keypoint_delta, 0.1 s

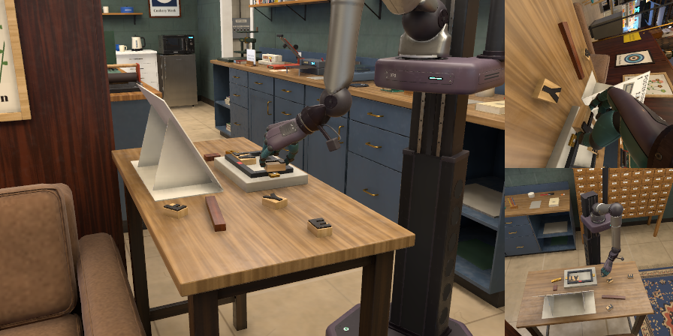R 54 354 1226, -17 79 58, -96 -1 -28, 31, tips 15 14 125, 15 77 126, 6 44 70, -10 41 62, -21 39 57. Base. Camera 450, 0 29 96, 100 1 0

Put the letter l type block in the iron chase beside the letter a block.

R486498580489499499499499498t500502500i500497500m500500501r500500500l500500501
